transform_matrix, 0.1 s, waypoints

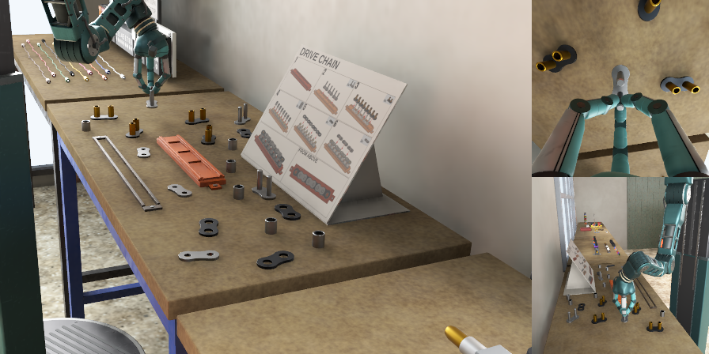R 464 52 84, -1 0 -100, -29 96 1, 5, tips 0 -11 151, 9 5 152, -10 6 152. Base. Camera -909 -1297 551, 77 53 -35, 58 -81 4
matrix: -0.956 -0.294 -0.010 0.464 -0.294 0.956 0.004 0.052 0.008 0.007 -1.000 0.084; gripper: 0.005; thumb: 0.000 -0.011 0.151; index: 0.009 0.005 0.152; middle: -0.010 0.006 0.152
base: 0.000 0.000 0.000

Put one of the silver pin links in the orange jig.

matrix: -0.930 -0.364 -0.050 0.414 -0.364 0.931 -0.006 -0.023 0.048 0.012 -0.999 0.098; gripper: 0.007; thumb: 0.000 0.005 0.142; index: -0.013 -0.007 0.136; middle: 0.013 -0.007 0.136
